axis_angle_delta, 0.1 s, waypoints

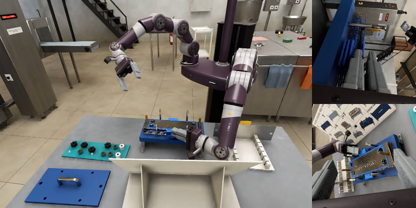R 595 -101 298, 21 81 -54, 46 -57 -68, 93. L 551 154 116, 19 -98 -7, -10 -9 99, 9. Base. Camera 1003 587 651, -54 -66 -52, -76 65 -4

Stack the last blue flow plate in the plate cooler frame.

right position: 0.0 0.0 0.0; rotation: 0.56 0.42 -0.72 0.5; gripper: 9.4
left position: 3.2 2.2 3.8; rotation: -0.18 0.25 0.95 18.1; gripper: 1.0
base: 0.0 0.0 -0.1
